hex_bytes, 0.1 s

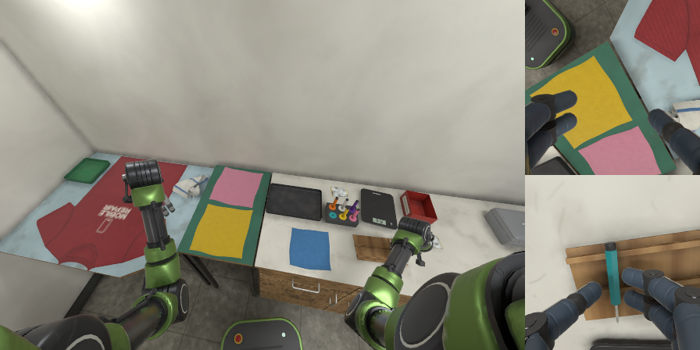R 587 854 302, 1 100 6, -99 0 17, 19, tips 0 -18 145, 12 17 147, -12 17 147. L -365 621 393, 0 100 -1, -71 0 71, 66, tips 0 42 145, 12 -41 146, -12 -41 146. Base. Camera 1771, 0 76 65, 100 0 0

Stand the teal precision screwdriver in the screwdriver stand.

7D4802867800800800DA18008008008008008008008008008008008008008008007A2800800800800800800800800800800800800
